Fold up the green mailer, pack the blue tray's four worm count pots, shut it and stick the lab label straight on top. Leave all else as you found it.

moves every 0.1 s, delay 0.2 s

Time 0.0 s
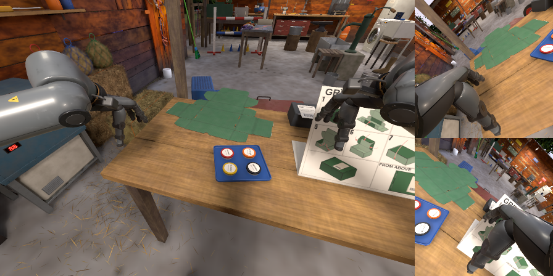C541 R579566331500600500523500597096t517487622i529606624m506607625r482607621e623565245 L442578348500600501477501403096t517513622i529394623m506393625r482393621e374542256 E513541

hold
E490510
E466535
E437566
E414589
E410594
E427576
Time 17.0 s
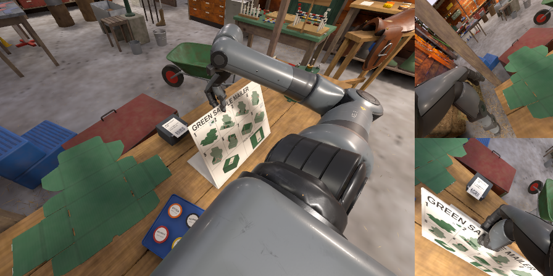C552 R512601365535587464439550561003t517538624i524556625m506559625r487540567e585569322 L366574240499600500573501432096t517513622i529394623m506393625r482393621e413538136 E452551

Rt501509497m500495498
Rr500500497
Rt501509497i499493498r500500497
Rr500500497
Rr500500497
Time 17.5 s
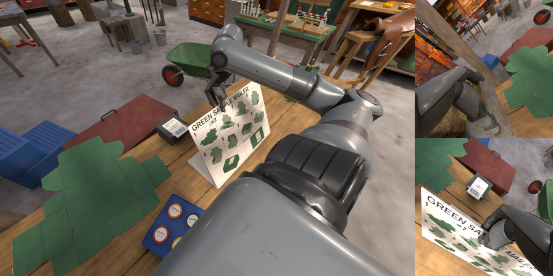C552 R512602365535587464439550561000t517539623i524554625m506556624r487540562e585569322 L366574240499600500573501432096t517513622i529394623m506393625r482393621e413538136 E452551

R502500501r500500497
R506500506
R512500512r500501498
R518500518
R521500522
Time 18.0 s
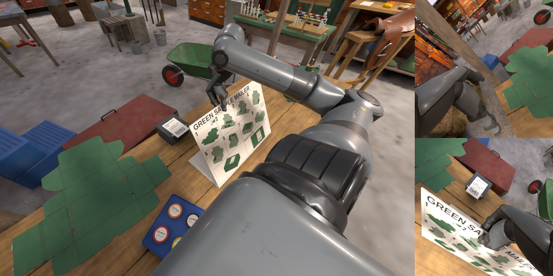C552 R515602369535587464439550561000t517539623i524554625m506556624r487541558e586569321 L367574240499600500573501432096t517513622i529394623m506393625r482393621e413538137 E452551

R522500524m500498499r500501498
R523500524
R523500524
R523500524
R523500524e499491504
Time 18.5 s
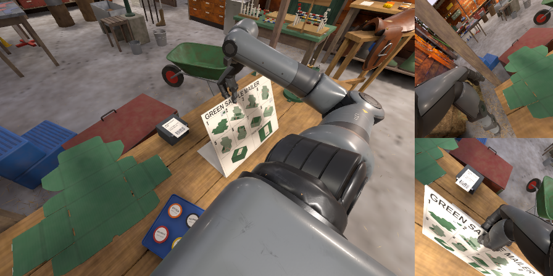C552 R526602380535587464439550561000t517539623i524554625m506555623r487542556e586570321 L366574240499600500573501432096t517513622i529394623m506393625r482393621e413538136 E452551

R523500524e499491504
R523500524
R523500524
R522500524500499499500
R522500523
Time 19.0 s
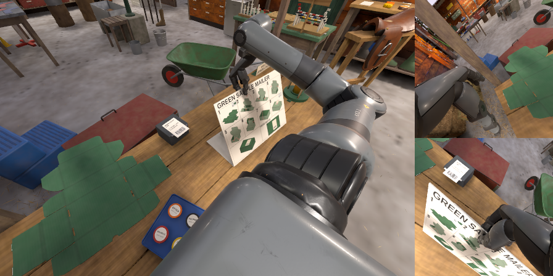C552 R539601393535587464439550561000t517539623i524555625m506555623r487542556e585566323 L366574240499600500573501432096t517513622i529394623m506393625r482393621e413538136 E452551

R521499522
R519500519
R513500514t499509497i499492497r500501500
R508499509
R504500504
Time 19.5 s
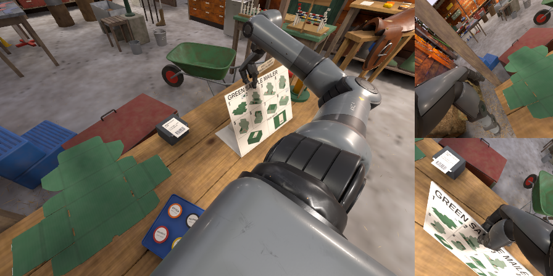C552 R550601404535586464439551561000t517539623i524555625m506554623r486542556e582563326 L366574240499600500573501432096t517513622i529394623m506393625r482393621e413538136 E452551

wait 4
Rt500504499i500496499m500499500
Rt500501500i500499500m500499500
Rt500499500i500501500m500501500
Rt500499500i500502500m500502500
Rt500498500i500502500m500503500
Rt500497500i500503500m500504500
Rt500492500i501511500m500510501r500499504
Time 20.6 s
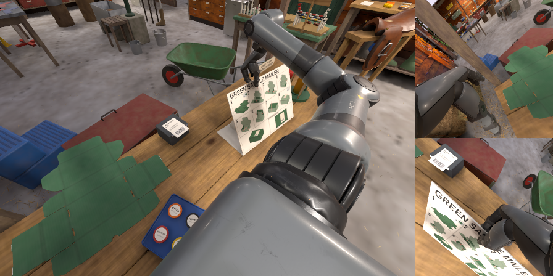C552 R550601404536586464439550561004t516537624i524557626m506557623r486543556e582563327 L366574240499600500573501432096t517513622i529394623m506393625r482393621e413538136 E452551

Rt500487500i501512499m500515501r500499505
Ri501511499m500511501r500499505
Rr500499505
Rr500499505
Rr500499504
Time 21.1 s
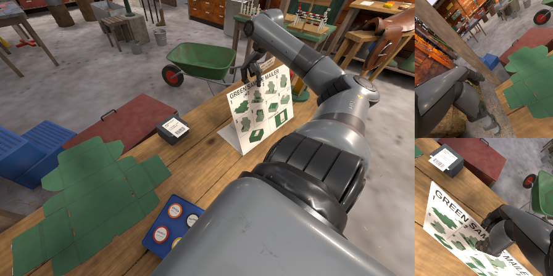C552 R550601404536586464439550561029t516524624i526570625m506570624r487541562e582563327 L366574240499600500573501432096t517513622i529394623m506393625r482393621e413538136 E452551

hold
hold
Rr500500501
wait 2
R495488505t500498500i500502500m500502500
R490476510t500497500m500503500
R484469511t500495500i500505500m500505500
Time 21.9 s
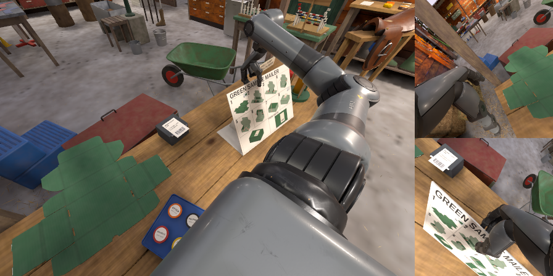C552 R549600405536586464439550561031t516523624i526571625m506571624r487540567e581562328 L366574240499600500573501432096t517513622i529394623m506393625r482393621e413538136 E452551

R479470507500499501500t500498500i500502500m500502500
R469477495501495503500t500496500i500504500m500503500
R460487481501491505500t501498500i500502500
R455493474501489506500t501497500i500503500m500503500e503506497
R455496472502490506500e503507497
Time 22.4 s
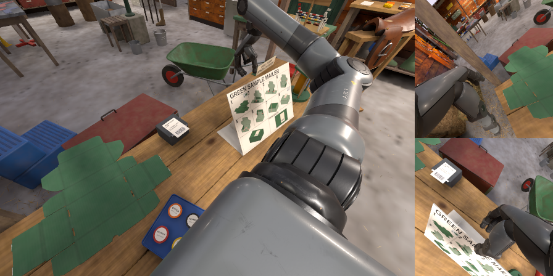C552 R538587406535588467434548558040t516518624i526576625m506575624r487540567e576556332 L367574240499600500573501432096t517513622i529394623m506393625r482393621e413538136 E452551

R454497471501490506500t500497500i500502500m500502500e501506499
R453497472501489506500i500502500m500502500
R453500473501489506500t500498500
R453502473501489507500t500498500i500502500m500502500
R454508473501489507500i500501500
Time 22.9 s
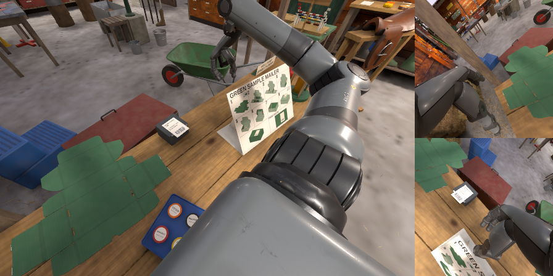C552 R512584392532592477419539545047t517515624i526579625m506579624r487540567e575558333 L367573240499600500573501432096t517513622i529394623m506393625r482393621e413538136 E452551

R455513474501489507500
R456519476501488507500
R457523478501488507500
R458526480501488507500
R458528480501489508500
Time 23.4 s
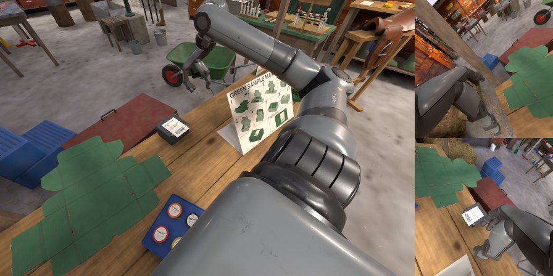C552 R485592377524596486407527524050t517514624i527580625m506580624r487540567e570564336 L366573240499600500573501432096t517513622i529394623m506393625r482393621e413538136 E452551

R459529480502489508500
R460529481502489507500
R459530480501488507500
R459529481501488507500
R459529481502489507500
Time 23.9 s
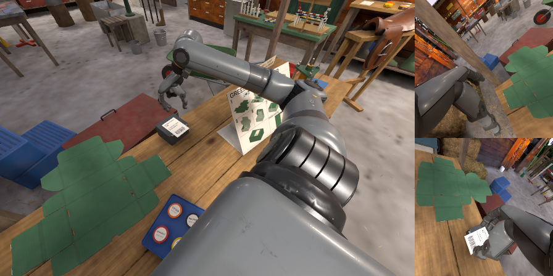C552 R464606368516598492402516506050t517513624i527580625m506580624r487540567e560576339 L366573240499600500573501432096t517513622i529394623m506393625r482393621e413538136 E452551

R460529481502489507500
R460530480502489507500
R460529480502489507500
R460529481501489507500
R459529481501488507500
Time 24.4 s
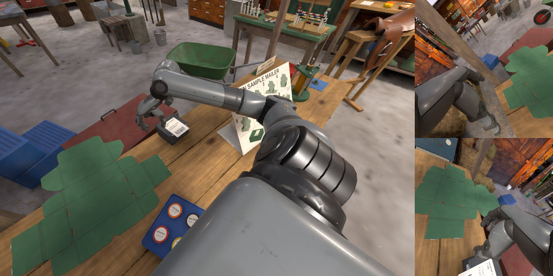C552 R439623357504600498402503483050t517513624i527580625m506580624r487540567e545588338 L366573240499600500573501432096t517513622i529394623m506393625r482393621e413538136 E452551

R459530481502488507500
R460529482502489507500
R462528482502490506500
R465526483502490506500
R476518489501493505500
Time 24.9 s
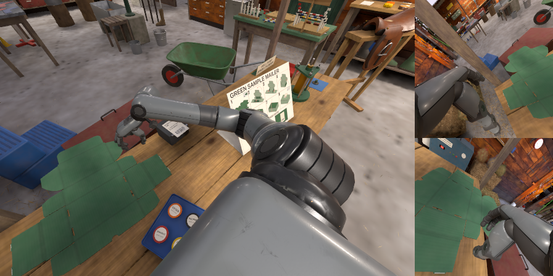C552 R419637348493600500407494464050t517513624i527580625m506580624r487540567e528596335 L366573240499600500573501432096t517513622i529394623m506393625r482393621e413538136 E452551

R487510494500496503500
R492507496500498502500
R493506497501498501500
R495503498
hold
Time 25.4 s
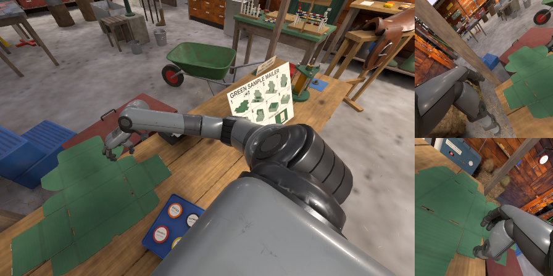C552 R408645343488599501412489454050t517513624i527580625m506580624r487540567e520599333 L366573240499600500573501432096t517513622i529394623m506393625r482393621e413538136 E452551

hold
R501500500
hold
Rt500497500i500504501m500495499
Rt500489501i501512502m500483489
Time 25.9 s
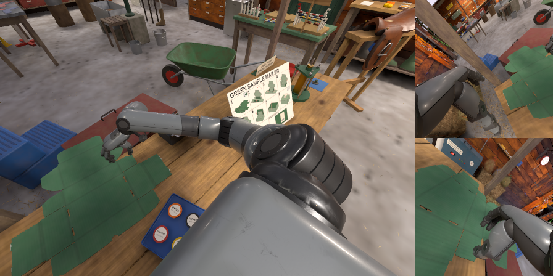C552 R407646343487599501412489454050t517513624i527580625m506580624r487540567e519599333 L366573240499600500573501432096t517513622i529394623m506393625r482393621e413538136 E452551

Rt500480500i502519501m500469472
Rt500478498i502518499m500470459
Rt500484497i501513497m500483465
Rm500494479
Rm500499492
